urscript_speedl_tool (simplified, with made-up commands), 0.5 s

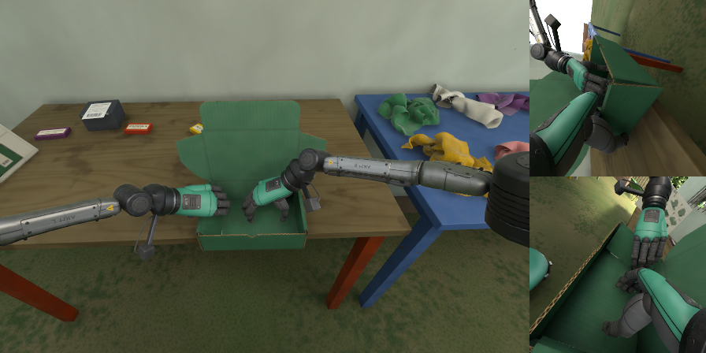R 6 540 384, -1 100 1, -100 -1 1, 69, tips 15 4 124, 21 88 125, 4 88 125, -12 90 121, -28 92 108. L -146 525 401, 2 81 59, -100 3 -1, 42, tips 16 -24 124, 21 -83 126, 4 -78 125, -13 -70 122, -27 -68 109. Base. Head -2 40. Camera 1336, 0 71 71, 100 0 0

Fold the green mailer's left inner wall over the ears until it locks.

right: speedl(in_tool([0.000, 0.000, 0.000, 0.00, 0.00, 0.00]), a=5)
right: rq_move(76)
right: set_thumb([0.000, 0.000, 0.000])
right: set_index([0.000, 0.000, 0.000])
right: set_middle([0.000, 0.000, 0.000])
right: set_ring([0.000, 0.000, 0.000])
right: set_little([0.000, 0.000, 0.000])
left: speedl(in_tool([0.000, 0.000, 0.000, 0.00, 0.00, 0.00]), a=5)
left: rq_move(162)
left: set_thumb([0.000, -0.012, 0.000])
left: set_index([0.002, -0.003, 0.000])
left: set_middle([0.000, 0.000, 0.000])
left: set_ring([0.000, -0.003, 0.002])
left: set_little([0.000, 0.016, 0.000])
set_base([0.000, 0.000, 0.000])
set_head([0.00, 0.00])
